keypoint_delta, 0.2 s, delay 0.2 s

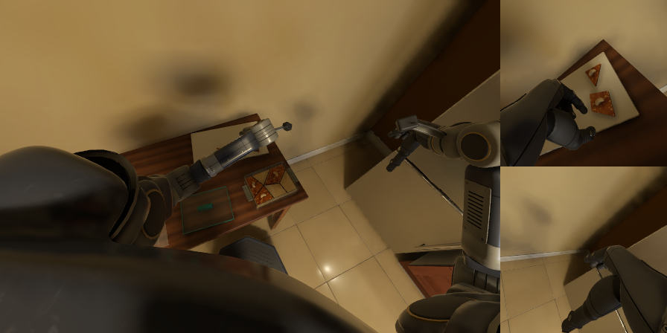R 400 384 274, 3 100 8, 40 -8 91, 96, tips 15 -12 123, 21 106 124, 4 106 125, -13 107 122, -28 104 102. L 15 592 448, 0 100 -1, 36 0 -93, 13, tips 15 -27 124, 15 -66 125, 6 -44 74, -10 -40 66, -22 -39 59. Base. Head 20 60. Camera 799, 0 87 50, 100 0 0

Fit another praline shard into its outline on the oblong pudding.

L500510551501500508499500498t500500500i500500500m500500500r500500500l501500499 B500500500 E500500
